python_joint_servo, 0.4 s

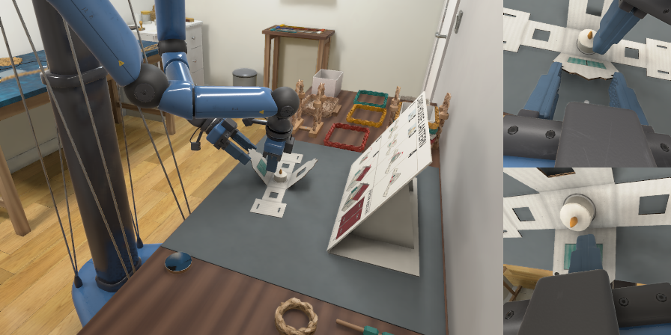R joints -33 23 65 16 -89 24, 454 99 50, -18 22 -96, 13 -96 -24, 0. L joints -49 -26 107 -53 -59 78, 377 105 72, 80 12 -59, 15 -99 0, 59. Torso joints 773. Base. Camera 755 -755 568, -34 80 -50, 92 40 2
right.servo_j([-0.573, 0.399, 1.133, 0.283, -1.561, 0.411])
right.gripper.move(0.000)
left.servo_j([-0.861, -0.451, 1.861, -0.928, -1.030, 1.362])
left.gripper.move(0.059)
torso.move(0.773)
base.move(0.000, 0.000, 0.000)

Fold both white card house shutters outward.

right.servo_j([-0.682, 0.513, 0.971, 0.112, -1.635, 0.526])
left.servo_j([-0.861, -0.450, 1.860, -0.928, -1.031, 1.361])
left.gripper.move(0.057)
